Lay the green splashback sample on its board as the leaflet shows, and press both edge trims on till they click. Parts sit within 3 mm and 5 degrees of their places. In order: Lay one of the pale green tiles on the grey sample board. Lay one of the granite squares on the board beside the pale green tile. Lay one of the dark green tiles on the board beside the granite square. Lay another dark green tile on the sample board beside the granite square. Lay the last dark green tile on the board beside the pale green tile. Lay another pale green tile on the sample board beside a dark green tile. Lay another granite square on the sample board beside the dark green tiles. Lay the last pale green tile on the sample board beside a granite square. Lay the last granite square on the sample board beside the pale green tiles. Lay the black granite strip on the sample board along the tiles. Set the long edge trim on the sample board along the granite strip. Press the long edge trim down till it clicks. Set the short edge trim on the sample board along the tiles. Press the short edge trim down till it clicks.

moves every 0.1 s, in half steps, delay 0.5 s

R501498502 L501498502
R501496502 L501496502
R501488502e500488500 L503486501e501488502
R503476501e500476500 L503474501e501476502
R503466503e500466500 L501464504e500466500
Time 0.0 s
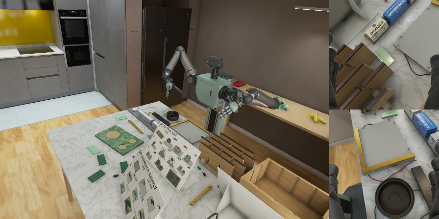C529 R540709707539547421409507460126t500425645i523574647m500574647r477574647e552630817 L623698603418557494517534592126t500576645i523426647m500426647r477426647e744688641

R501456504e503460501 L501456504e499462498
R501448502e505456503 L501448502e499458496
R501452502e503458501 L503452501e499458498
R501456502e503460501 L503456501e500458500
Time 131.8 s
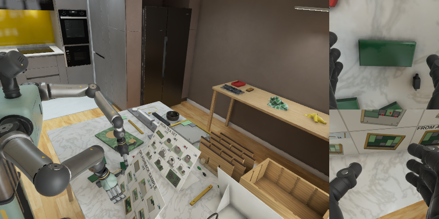C529 R458737438542590507533491406062t500459645i523539647m500539646r477539647e421638366 L453761525514599500527496404121t500571645i523431647m500431647r477431647e392651565

L495514504
hold
hold
hold
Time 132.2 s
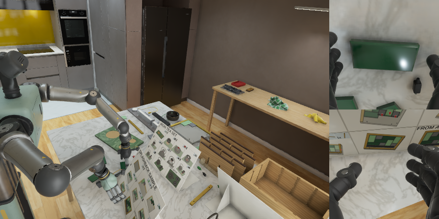C529 R459737437542590507533491406062t500459645i523539647m500539646r477539647e421638366 L453768523500600501527501404121t500571645i523431647m500431647r477431647e395657552

L498500501t500495501i500502500m500503500r500503500
L498502501t500492501i500506500m500507500r500506500
Lt500489501i500509500m500509500r500509500
Lt500488501i500511500m500511500r500510500
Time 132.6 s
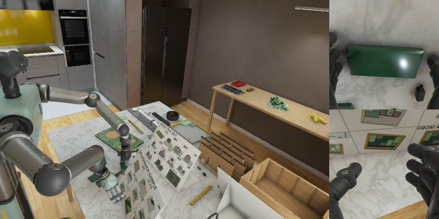C529 R458737438542590507533491406062t500459645i523539647m500539646r477539647e421638366 L453771523500600501527501404122t500571645i523431647m500431647r477431647e395659551

Lt500489500i500511500m500511500r500511500
Lt500490500i500511500m500499500r500511500
L495504504t500491500i500512500r500511500
Lt500498501i500500501m500504500r500501500
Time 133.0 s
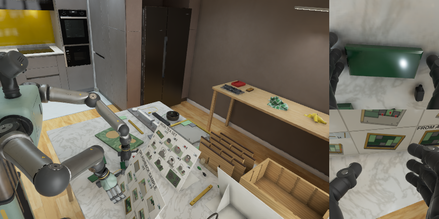C529 R458737438542590507533491406062t500459645i523539647m500539646r477539647e421638366 L453771523500600500527500404117t500569645i523433647m500434647r477434647e395659551

Lt500490503i500501501m500512501r500504501
Lt500481503i500504501m500513501r500509501
Lt500480503i500506501r500511501
Lt500476501i500510500m500514500r500515500
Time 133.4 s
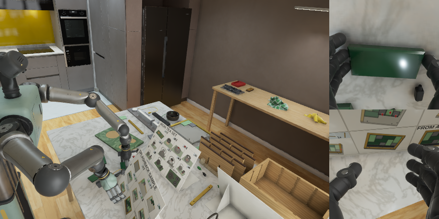C529 R458737438542590507533491406062t500459645i523539647m500539646r477539647e421638366 L453771523500600501527500404101t500562644i523444647m500444647r477444646e395659551

R497498503t500498500i500501500m500502500r500502500 L495500504i500511500
R486500513505506503500t500495500i500505500m500505500r500506500 L493480504i500510500m500515500
R474504528509514503500t500491500i500508500m500509500r500509500 L492456507i500503500m500516500r500516500
R461504541515522506500t500489500i500511500m500511500r500511500 L488434515t500479500i500503500
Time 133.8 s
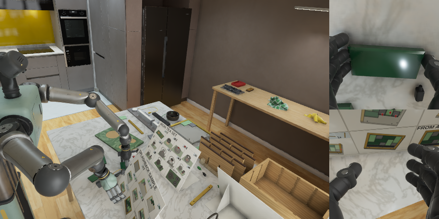C529 R458737438542590507533491406062t500459645i523539647m500539646r477539647e421638366 L453771523501600501527501404099t500562645i523446647m500445647r477445647e395659551

R451506548517526507500t500488500i500511500m500511500r500511500 L479424524501498496500
R444508553520528508500t500488500i500512500m500511500r500511500 L463430540502494489500
R445508555522528508500t500488500i500511500m500511500r500511500 L449442555502494482500
R448510553520526508500t500488500i500511500m500511500r500511500e525506544 L441456569503494478500
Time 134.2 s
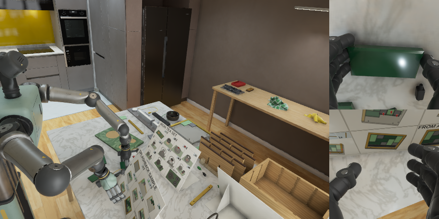C529 R457737439542591507532493405065t500458645i523541647m500541646r477541647e422639367 L453770523500600501527501404098t500560646i523455647m500444646r477444646e395658552

R450512551520526510500t500488500i500511500m500511500r500511500 L436464574504492473500
R450516551520528510500m500508500 L433468576506490473500e426472595
R450518551519528513500 L432470574504490475500e424476583
R450520551519526513500 L433472576506490479500
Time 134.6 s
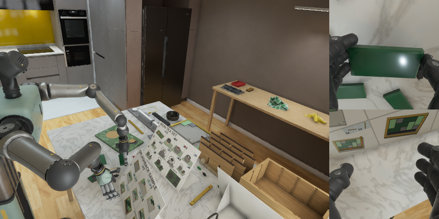C529 R448739449539591511514507401091t500445645i523554647m500554647r477554647e427640374 L449755529505600502529501404098t500560645i523457647m500444646r477445646e392647565

R451522548519526513500 L433476576504490482500
R451524548518526515500t500499500 L435482575506492485500
R452526550518526515500 L433484577507490489500
R453528548518526515500 L435488577507490496500e408514548
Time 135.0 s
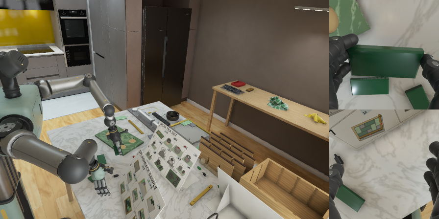C529 R437742460536592518492522403118t500432645i523568647m500568647r477568647e432643384 L436747545524597506535497406098t500560645i523458647m500444646r477445646e377639589

R452530546518526515500 L433492577506490498500
R457526542517522513500 L433496577507488502500
R462522536515518512500 L436496574506488504500e418514526
R470518525512514511500 L441498569506490504500e416522520
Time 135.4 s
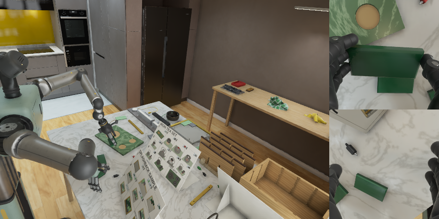C529 R427747472530592524470533411122t500430645i523569647m500569647r477568647e436649394 L422742562538592512541495409098t500560645i523458647m500444646r477445646e357636605

R480510517509510508500 L448498560505492503500
R489504506 L462498544505494503500
L474496530503494503500
L487498513
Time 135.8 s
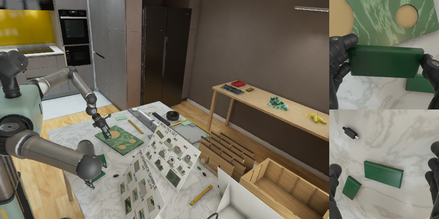C529 R417754482526592531450540423122t500429645i523569647m500569647r477568647e437658401 L408740580538590520548498413098t500560645i523458647m500444646r477445646e336639614

L496498501
hold
hold
hold
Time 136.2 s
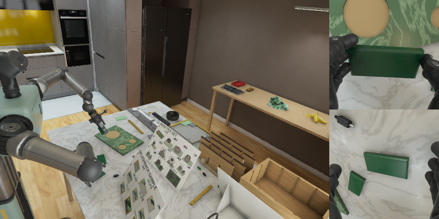C529 R413757487523591534442541430122t500429645i523569647m500569647r477568647e436663403 L397740594535590525554503416098t500560645i523458647m500444646r477445646e319642618

hold
L499496496
L500496494
hold
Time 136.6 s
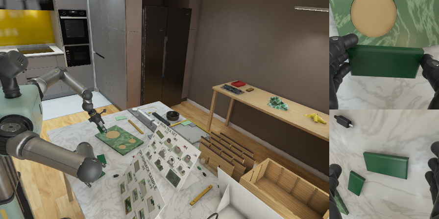C529 R413757487523591535442541430122t500429645i523569647m500569647r477568647e436663403 L396740596534591526555504417098t500560645i523458647m500444646r477445646e318642618

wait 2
R498504507495500504500
R499510515488500508500
R498514520482500510500
R496514520480500511500e509490575
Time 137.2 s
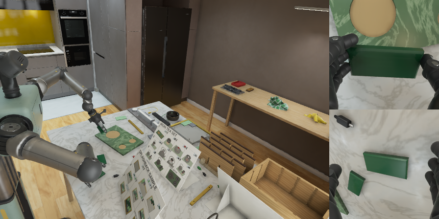C529 R413757487523591535442541430122t500429645i523569647m500569647r477568647e436663403 L396740595534591526555504417098t500560645i523458647m500444646r477445646e318642618

R497514522481502513500 L497498499
R497516522479500513500
R496516518479500513500
R496514520480500511500
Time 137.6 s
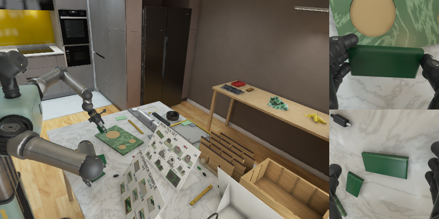C529 R413758488520593531441536428122t500429645i523569647m500569647r477568647e437663408 L396740595534590526555504417098t500560645i523458647m500444646r477445646e318642618

R496518520480500511500
R496520518482500510500
R498524511488500508500
R498530507
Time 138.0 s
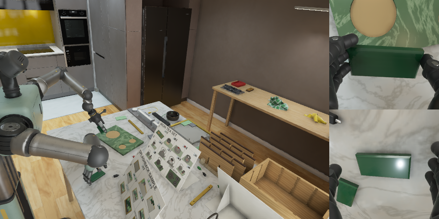C529 R412762493511598516438519424122t500429645i523569647m500569647r477568647e438662423 L396740596533591526555504417098t500560645i523458647m500444646r477445646e318642618

R498528501498500501500
R499522496
R499512496
Rr500500499
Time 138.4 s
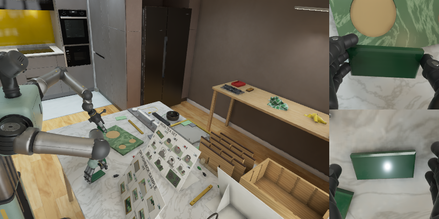C529 R411766498502600502437503423122t500429645i523569647m500569647r477568647e437663436 L396740595534591526555504417098t500560645i523458647m500444646r477445646e318642618

hold
Rt500501500
Rt500503500i500499500m500498500r500498500
Rt500506500i500495500m500495500r500495500
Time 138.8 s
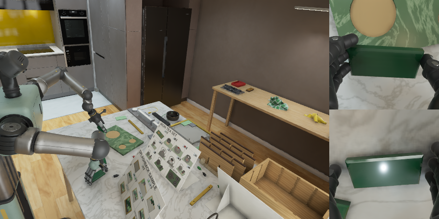C529 R411771499500600499437499423122t500429645i523569647m500569647r477568647e435667439 L396740595534591526555504417098t500560645i523458647m500444646r477445646e318642618

Rt500509500i500492500m500491500r500491500
Rt500513501i500488500m500488500r500488501
Rt500513502i500487501m500487501r500487501
Rt500512502i500487501m500487501r500487501
Rt500511501i500487500m500498500r500486500
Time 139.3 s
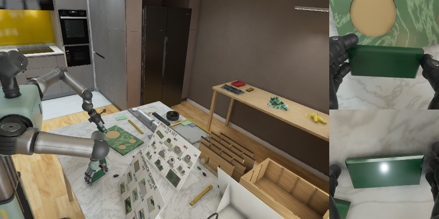C529 R411772499500600499437500423123t500429644i523569647m500569646r477569646e435667439 L396740595534591526555504417098t500560645i523458647m500444646r477445646e318642618

Rt500511501r500493500
Rt500506501i500494500m500502500r500499500
Rt500501501i500498501m500498501r500497501
Rt500508502i500495501m500493501r500492501
Rt500517502i500491501m500489501r500487501
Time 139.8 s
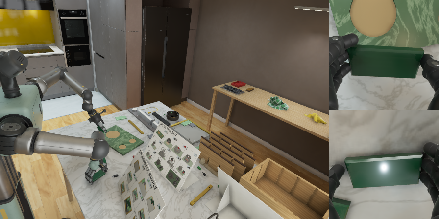C529 R411771499500600499437499423105t500435644i523558646m500558646r477558646e435667439 L396740595534591526555504417098t500560645i523458647m500444646r477445646e318642618

Rt500524502i500489501m500487501r500485501
Rm500489501
Rt500525501i500488500m500487500r500483500
Rm500486500
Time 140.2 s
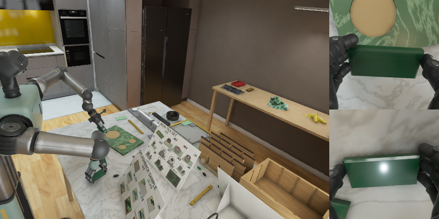C529 R411771499500600499437499423102t500437644i523551646m500557646r477555646e435667439 L396740595534591526555504417098t500560645i523458647m500444646r477445646e318642618

Rr500482500
Ri500493500
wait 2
R502484493i500496501 L506480494501500497500
R505458490 L516458490
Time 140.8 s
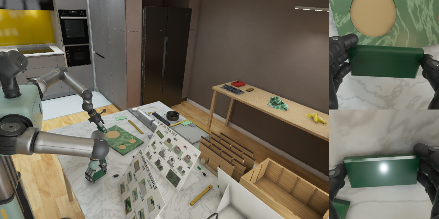C529 R411771499500600499437499423098t500439645i523546646m500555646r477554646e435667439 L396740595534591526555504417098t500560645i523458647m500444646r477445646e318642618

R510434486502500499500i500495500 L523436486501502496500
R513424477503498497500e516434480 L528424484500502494500
R525430460507498489500e516422467 L530420482500500494500
R536440445509496482500e517434437 L532420481500500494500
R547450432511494477500e512452416 L532428483500500494500
R552458423514494474500 L527442485501500496500
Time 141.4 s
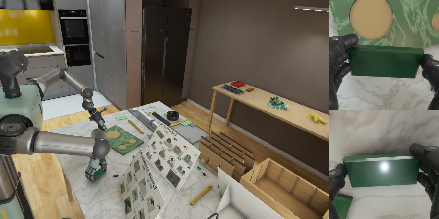C529 R412766498500600499437499423098t500439645i523541647m500555646r477554646e436664438 L399734594535590526555503417098t500560645i523458647m500444646r477445646e319641618

R553464421514494474500 L519456487499502496500
R554466423511494475500 L511468490
R556470422508494478500e476492379 L503484495
R556474422504496482500e465498379 Le508492497
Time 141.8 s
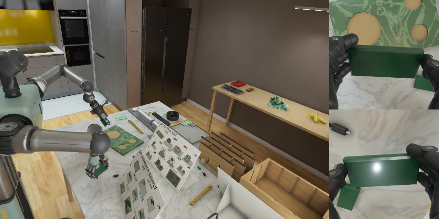C529 R419751489510599505439510421098t500439645i523537646m500555646r477554646e440650429 L405717591540588526554500416098t500560645i523458647m500444646r477445646e321634617

R557478419499496484500 L497498499502500499500
R560482421496494487500
R560488421492496490500
R560488421489496493500
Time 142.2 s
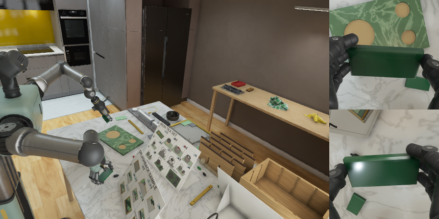C529 R431744472528595514447528420098t500439645i523537646m500555646r477554646e439644405 L409709589542587525554498416098t500560645i523458647m500444646r477445646e323631616

R552492430488496496500
R548492437490498495500
R535494454492498496500e483492476
R521496470495500497500
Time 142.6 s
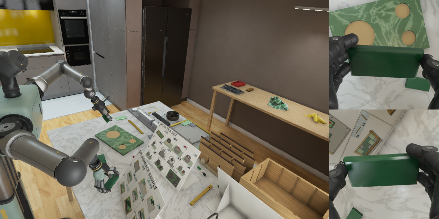C529 R445739455538591515453533418098t500439645i523537646m500555646r477554646e430643380 L409709589542587525554498416098t500560645i523458647m500444646r477445646e324630616

R511496484495500497500
R503498495497500499500
R498498501
hold
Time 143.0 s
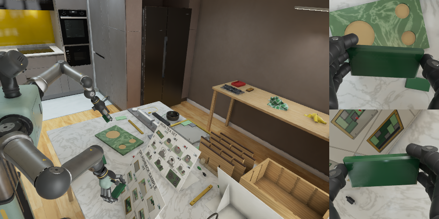C529 R457738440541591508456528415098t500439645i523537646m500555646r477554646e421642366 L409709589542587525554498416098t500560645i523458647m500444646r477445646e324630616

hold
hold
Lt500480501 B499502501
B497507502
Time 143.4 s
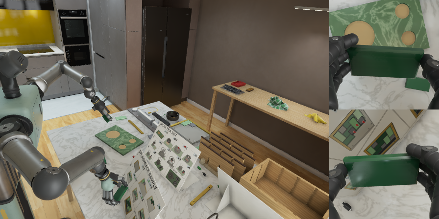C529 R459738437542591506457526414098t500439645i523537646m500555646r477554646e420641365 L409709589542587525554498416098t500560645i523458647m500444646r477445646e324630616

B494514504
B491522507
B488529510
B486536513
B483542515
B480548516
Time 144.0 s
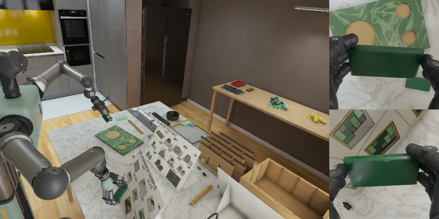C529 R459738438542591507457526414098t500439645i523537646m500555646r477554646e420641366 L408709590542587526554499416098t500560645i523458647m500444646r477445646e322630617

B478553517
B476557519
B475560521
B474562522
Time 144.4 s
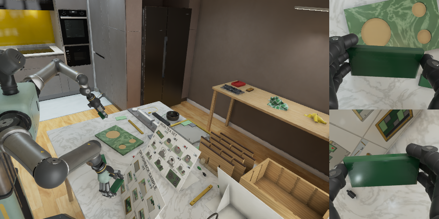C529 R450738452542591508459526412098t500439645i523537646m500555646r477554646e414641379 L396709602541587527556499417098t500560645i523458647m500444646r477445646e309630627

B473565522
B473565522
B473564522
B473563522
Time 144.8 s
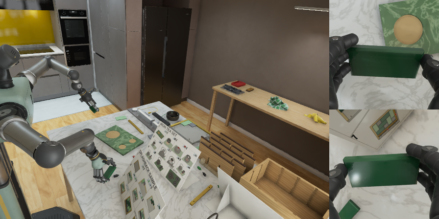C529 R434738476541591510464526410098t500439645i523537646m500555646r477554646e401641402 L372709624540587529561499421098t500560645i523458647m500444646r477445646e284630644

B474561521
B476558519
B477556519
B479551517
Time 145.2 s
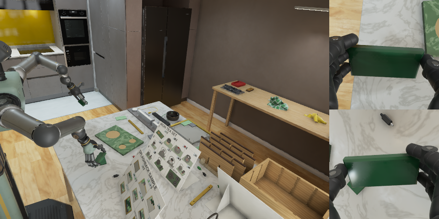C529 R412738507540591513470526408098t500439645i523537646m500555646r477554646e384641430 L340709650538587531566498425098t500560645i523458647m500444646r477445646e251630663

B481546516
B484539513
B486532511
B489526509
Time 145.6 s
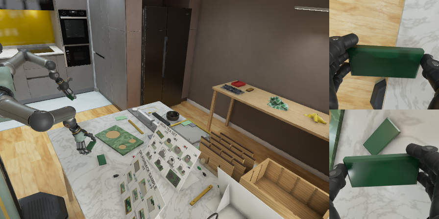C529 R389738534540591515476526406098t500439645i523537646m500555646r477554646e366641455 L307709672536587534571498429098t500560645i523458647m500444646r477445646e218630680

B493519506
B496512504
hold
B500503497
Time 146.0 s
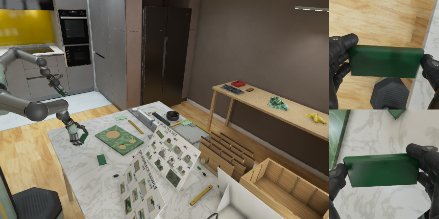C529 R370737554539591517481526405098t500439645i523537646m500555646r477554646e352641474 L282709688534587535574498433098t500560645i523458647m500444646r477445646e193630691

B500507489
B500513482
B500518476
B500523470
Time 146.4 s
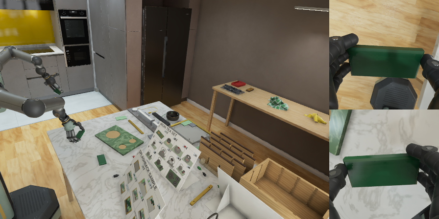C529 R362738561539591518483526405098t500439645i523537646m500555646r477554646e345641481 L271709694534587536575498434098t500560645i523458647m500444646r477445646e182630695

B501527463
B501531457
B502535450
B502540444
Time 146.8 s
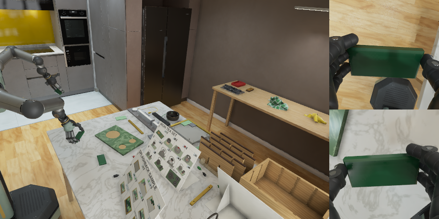C529 R361738559539591517480526406098t500439645i523537646m500555646r477554646e341641480 L275709693534587535573499432098t500560645i523458647m500444646r477445646e184630699

B502543441
B503546436
B503549431
B503553427
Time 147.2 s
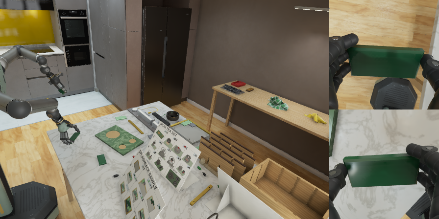C529 R354738553541591512470526408098t500439645i523537646m500555646r477554646e326641476 L282709697538587531566498425098t500560645i523458647m500444646r477445646e194630711

B504555424
B505556422
B504557420
B504559418
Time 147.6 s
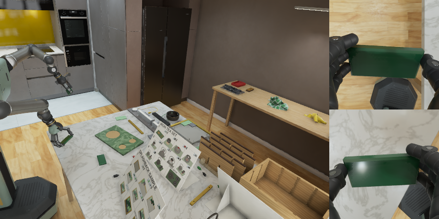C529 R342738544542591505454526415098t500439645i523537646m500555646r477554646e301641473 L297709698543587524551499414098t500560645i523458647m500444646r477445646e213630728

B505560417
B505560417
B505560416
B504559417
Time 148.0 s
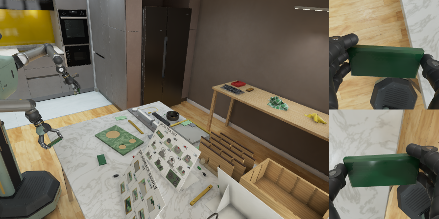C529 R325738536542591495436526428098t500439645i523537646m500555646r477554646e269641477 L316709696547587513530498405098t500560645i523458647m500444646r477445646e241630744

B504558419
B504558420
B504556422
B504553426
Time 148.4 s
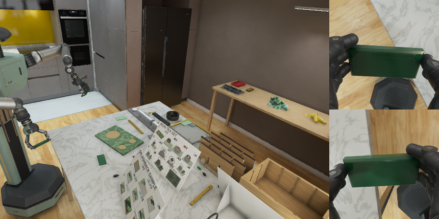C529 R304738532540591485420526447098t500439645i523537646m500555646r477554646e235641489 L336709689549587501505499400098t500560645i523458647m500444646r477445646e276630755

B504551430
B503549433
B502544438
B502541442
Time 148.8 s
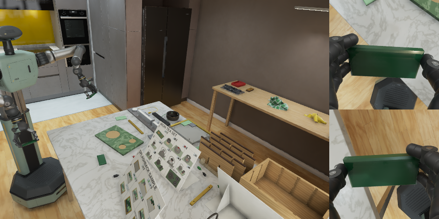C529 R283738533535591475409526468098t500439645i523537646m500555646r477554646e205641508 L353709677548587489480499402098t500560645i523458647m500444646r477445646e311630756

B502537448
B502533454
B501529459
L497498499 B501525465
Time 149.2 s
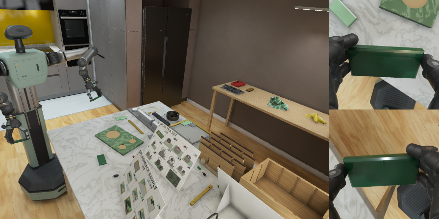C529 R266738538528591469404526489098t500439645i523537646m500555646r477554646e185641531 L366709664544587479459498409098t500560645i523458647m500444646r477445646e341630750

B500520472
B500515480
B500510487
B500505493
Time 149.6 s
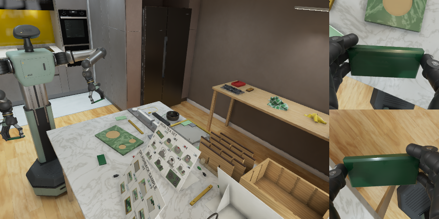C529 R254738545523591464404526504098t500439645i523537646m500555646r477554646e173641550 L373709652540587472445498417098t500560645i523458647m500444646r477445646e363630741

hold
hold
hold
hold
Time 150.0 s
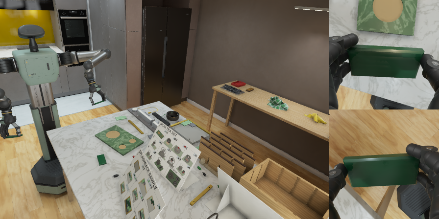C529 R248738549520591462404526513098t500439645i523537646m500555646r477554646e167641562 L376709645538587468438498422098t500560645i523458647m500444646r477445646e373630735

hold
hold
B500501500
B500504500
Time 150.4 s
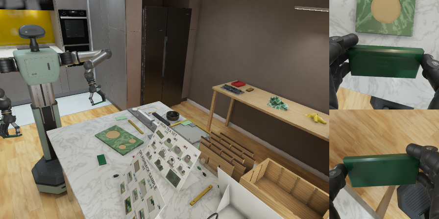C529 R247738549519591462405526514098t500439645i523537646m500555646r477554646e167641563 L376709644537587468437499423098t500560645i523458647m500444646r477445646e375630734

B500509500
B500514500
Lt500481501m500517501r500517501 B500519499
Rt500522501m500485501 B501523499
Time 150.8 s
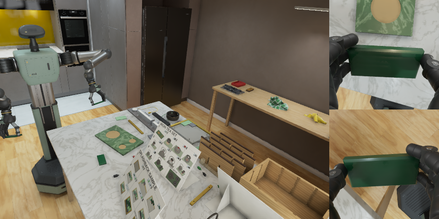C529 R247738549519591462405526514098t500439645i523537646m500555646r477554646e167641563 L376709644537587468437498422098t500560645i523458647m500444646r477445646e375630734

B501527500
B500531500
B500535499
B501539499
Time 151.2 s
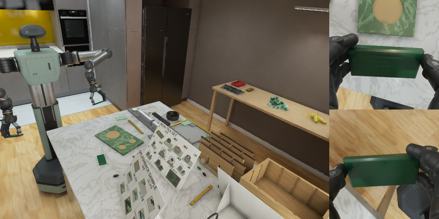C529 R249738551519591462405526514098t500439645i523537646m500555646r477554646e169641566 L378709646538587468437499422098t500560645i523458647m500444646r477445646e378630736

B501543499
B501547499
B501550499
B501554499
